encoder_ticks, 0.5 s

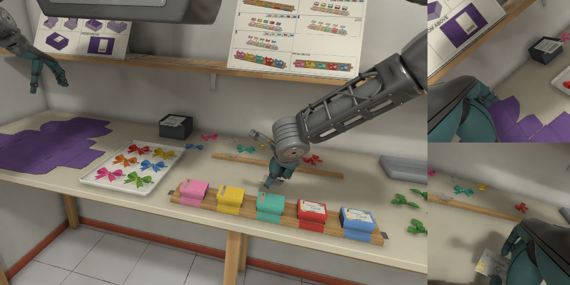R joints -34 74 -49 123 -45 -45 130, 177 -298 65, 3 22 -97, 98 -21 -2, 22, tips 17 22 106, 17 72 107, 6 45 66, -10 43 58. L joints -61 0 58 137 72 -63 -42, 145 475 248, 1 -1 -100, -100 2 -1, 96, tips 15 12 123, 21 -106 124, 4 -106 125, -13 -107 122. Torso joints 527. Base. Camera -491 -363 476, 85 32 -41, 37 -93 5
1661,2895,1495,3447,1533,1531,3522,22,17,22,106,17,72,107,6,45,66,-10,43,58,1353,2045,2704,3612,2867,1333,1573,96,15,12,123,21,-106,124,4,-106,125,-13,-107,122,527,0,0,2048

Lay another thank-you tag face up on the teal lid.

1613,2963,1470,3417,1317,1633,3598,7,17,24,105,17,69,107,6,45,66,-10,42,57,1353,2045,2705,3612,2867,1334,1573,96,15,12,123,21,-106,124,4,-106,125,-13,-107,122,527,0,0,2048
